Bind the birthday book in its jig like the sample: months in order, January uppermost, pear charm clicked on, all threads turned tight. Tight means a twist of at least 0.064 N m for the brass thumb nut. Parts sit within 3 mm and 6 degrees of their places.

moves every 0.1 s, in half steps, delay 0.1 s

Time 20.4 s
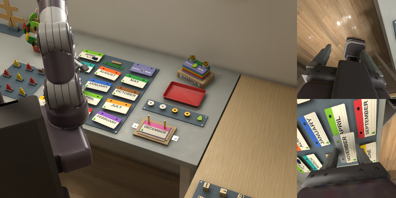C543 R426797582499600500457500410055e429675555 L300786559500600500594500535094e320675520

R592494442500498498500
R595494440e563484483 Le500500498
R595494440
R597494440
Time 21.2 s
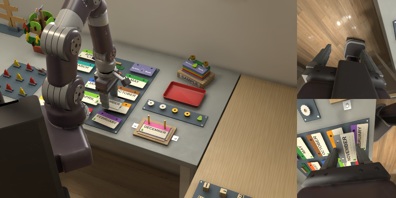C543 R464795558499600501458500409055e456670543 L300786559500600500594500535094e320675520

R597494438
R597496438498498498500
R595498438
R595500440
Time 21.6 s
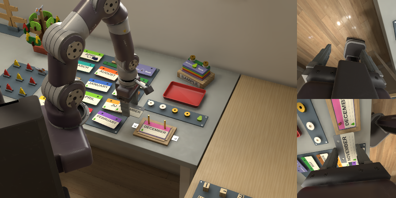C543 R483794546499600501459500409055e468670533 L300786559500600500594500535094e320675520

R586500444
R576502451
R554502462
R533500475
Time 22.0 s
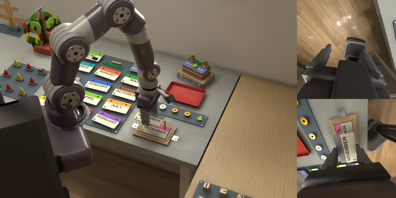C543 R499795536499600500459500409055e477672526 L300786559499600500594501535094e320675520

R519498487500498498500
R508498494
hold
hold
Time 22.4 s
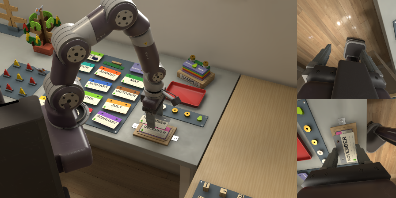C543 R501795536500600500460500409055e478672525 L300786559499600500594501535094e320675520

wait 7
R498500500
R498500502
R498504500
R498508498
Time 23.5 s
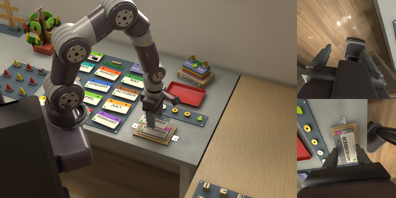C543 R501795536500600500460500408055e478672525 L300786559499600500594501535094e320675520

R498514498
R500520498
R500532498
R498542498
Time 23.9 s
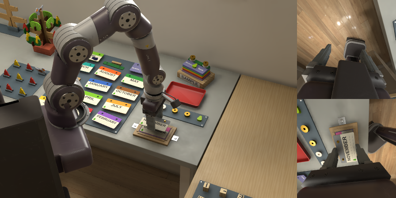C543 R500800536499600500460500408055e481676527 L300786559499600500594501535094e320675520

R500536500
R498526498
R498514498
R500504498500500498513
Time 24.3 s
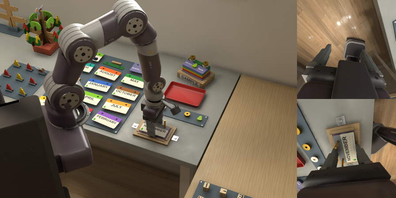C543 R500806536500600500460500409055e485681528 L300786559499600500594501535094e320675520

R500500498
hold
hold
R498496500
R498486498
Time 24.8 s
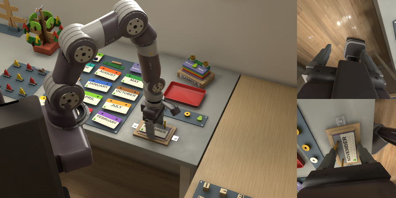C543 R501807536500600500460500408068e485681528 L300786559499600500594501535094e320675520

R498474498
R498450504
R491434514
R474444541
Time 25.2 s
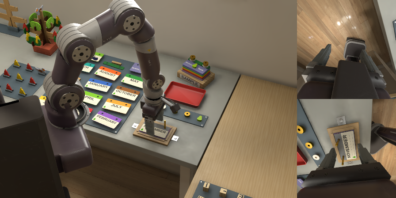C543 R500799537500600500460500409068e479674527 L300786559499600500594501535094e320675520

R457466570
R448488588500500502500
R444502594
R444512594
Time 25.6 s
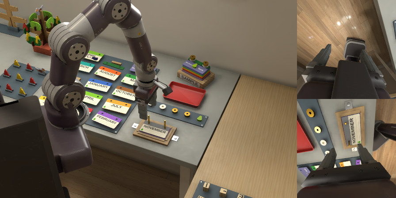C543 R492794551500600499460500409068e470672537 L300786559499600500594501535094e320675520

R444516594
R444518592
R446518588
R451516582
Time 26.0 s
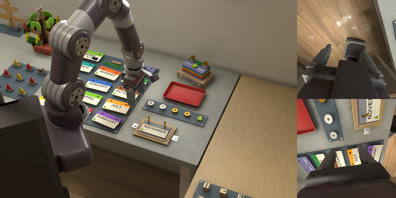C543 R481797570501600499460499408068e464676549 L300786559499600500594501535094e320675520

R457514572
R468512553
R479508533
R487502515
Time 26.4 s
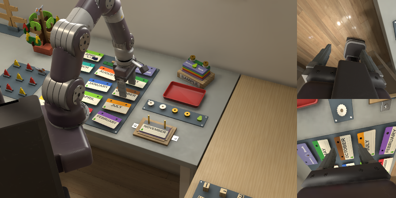C543 R473800584501600499460499409068e459680557 L300786559499600500594501535094e320675520

R494500506
hold
hold
hold
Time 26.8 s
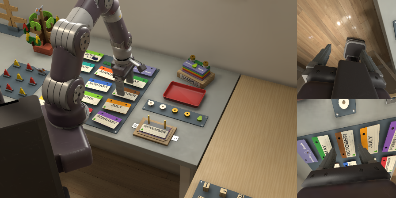C543 R472801585500600500460500409068e459680557 L300786559499600500594501535094e320675520

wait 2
R498510498
R498522498
R498528498
R500526498
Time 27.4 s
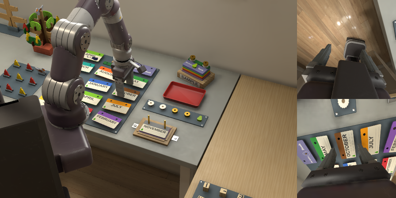C543 R472804585500600500460500409068e460683559 L300786559499600500594501535094e320675520

R500516498
R500508498
hold
hold
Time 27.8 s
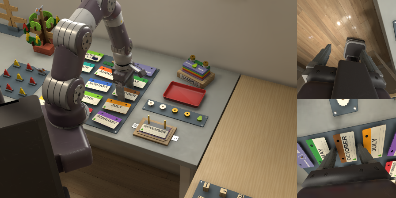C543 R472807585500600500460500409068e460686560 L300786559499600500594501535094e320675520

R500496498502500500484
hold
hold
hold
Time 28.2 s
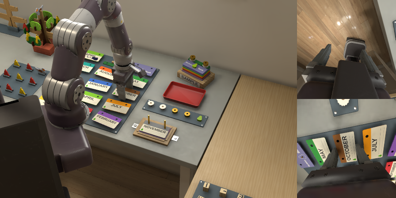C543 R472807585500600500460500409055e460685560 L300786559499600500594501535094e320675520

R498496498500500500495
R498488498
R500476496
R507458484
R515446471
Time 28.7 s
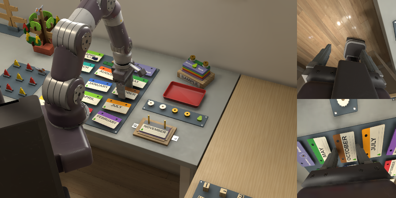C543 R472804585500600500460500408055e460681557 L300786559499600500594501535094e320675520

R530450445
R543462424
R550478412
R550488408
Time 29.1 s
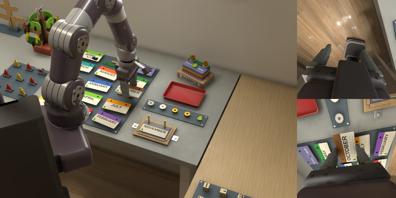C543 R479795573500600501460501409055e464674546 L300786559500600500594501535094e320675520

R552496406
R552500408
R552500406
R550500408
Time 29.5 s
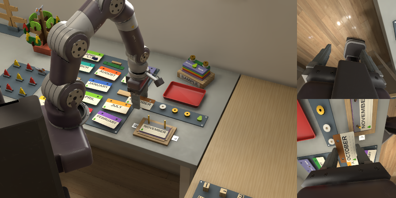C543 R491794552499600501460501409055e471672535 L300786559500600500594501535094e320675520

R546500414
R539502426496500498500
R528502447
R519500467
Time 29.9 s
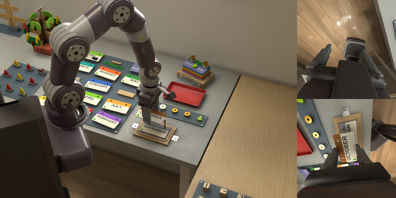C543 R499794539500600501460500409055e477672526 L300786559500600500594501535094e320675520

R511500482
R504500490
hold
hold
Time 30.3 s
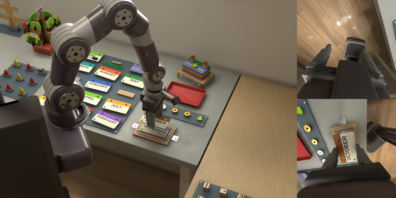C543 R501795536500600500460500408055e478672525 L300786559499600500594501535094e320675520

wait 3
R498498500
R496500502
R496506502
R498510500
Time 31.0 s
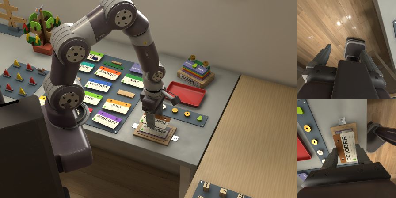C543 R500795536500600500460500408055e478672525 L300786559499600500594501535094e320675520

R500512498
R498518498
R498530498
R500538498
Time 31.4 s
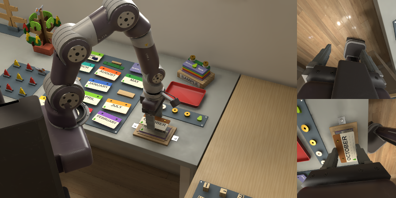C543 R500799536500600500460500408055e481676527 L300786559499600500594501535094e320675520

R500534498
R500524498
R500512500
R498506498500500500513
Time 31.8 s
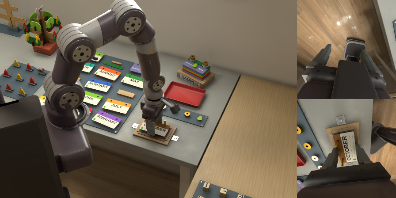C543 R500806536500600500460500409055e484681528 L300786559499600500594501535094e320675520

hold
hold
hold
R498496498
R498486498
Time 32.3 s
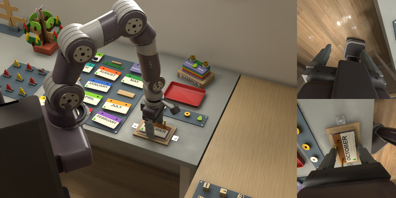C543 R500806536500600500460500408068e484681528 L300786559499600500594501535094e320675520

R498470500
R486446503
R470432509
R437448519
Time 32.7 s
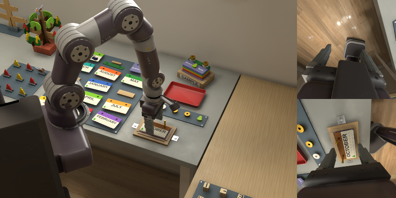C543 R497796537500600500460500409068e477673527 L300786559499600500594501535094e320675520

R409476530
R392496538500498502500
R388506539
R390510538502498502500
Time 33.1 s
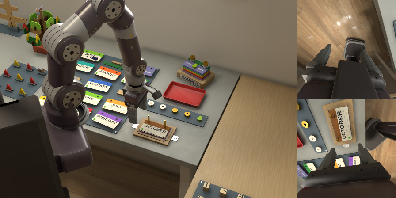C543 R477794544500600499460499408068e464669533 L300786559499600500594501535094e320675520

R390512538e432508535 Le500500502
R388514537502498502500e421512529 Le500500504
R386514537e415516521 Le500500504
R388512537500498502500e417516521 Le500498504
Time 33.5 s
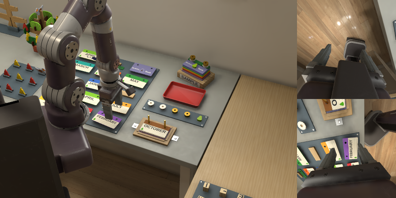C543 R458797551500600500461500408068e450671540 L300786559499600500594501535094e320675521

R388512537e419512525
R396510536502498502500e425512527
R407510532e433512521
R431508523e450510510
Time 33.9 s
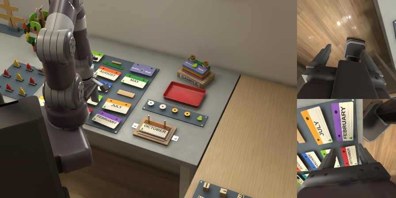C543 R436799559500600500462500407068e434673546 L299786559499600500594501535094e320674521

R455504512e468508503
R476500505e484502501
R488500504e492502502
Re498502500
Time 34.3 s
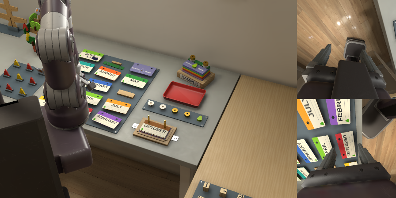C543 R428800561500600500462500407068e430674547 L299786559499600500594501535094e320674521

hold
hold
hold
hold
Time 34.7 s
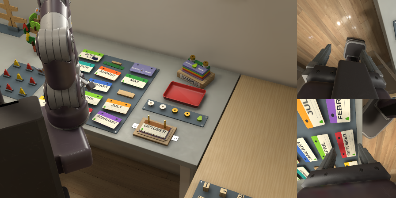C543 R428800562500600500462500407068e430675547 L299786559500600500594501535094e320674520

hold
hold
hold
R502500498
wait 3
R500510498
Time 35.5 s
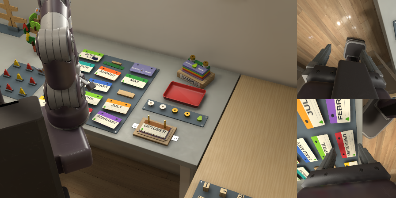C543 R428801562500600500462500407068e430675547 L299786559500600500594501535094e320674521

R502522496e500522508 Le500500502
R502528498e500528508 Le500500504
R500526498e500526508 Le500500504
R500516498e498518504 Le500500504
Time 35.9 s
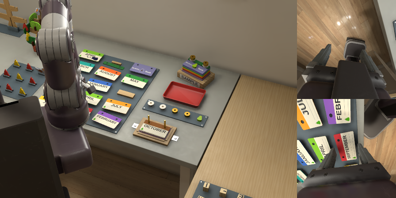C543 R428806561500600500462500407068e430680549 L300786559499600500594501535094e320674521

R500508498e500510498 Le500500504
Re500504496
hold
hold
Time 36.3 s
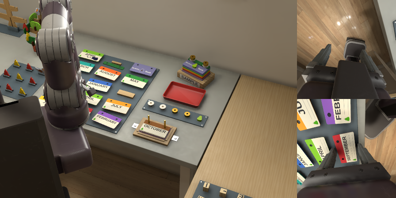C543 R428807561500600500462500407068e430681548 L299786559500600500594501535094e320674521

hold
R500498498500500500484
hold
hold
hold
